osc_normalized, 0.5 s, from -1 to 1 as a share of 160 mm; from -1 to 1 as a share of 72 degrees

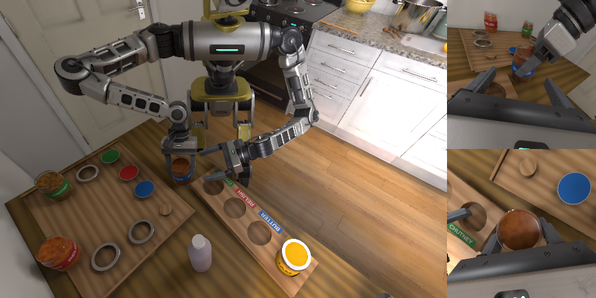R 392 -170 53, 42 -2 -91, -6 -100 0, 69. L 389 -86 75, 12 -96 -27, -99 -13 0, 101. Base. Camera 828 -77 674, -65 8 -76, 7 100 4

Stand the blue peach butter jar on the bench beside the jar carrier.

[0.000, 0.000, 0.000, 0.000, 0.000, 0.000, -0.11, -0.026, -0.031, -0.009, -0.007, 0.004, -0.010, -0.83, 0.000, 0.000, 0.000]
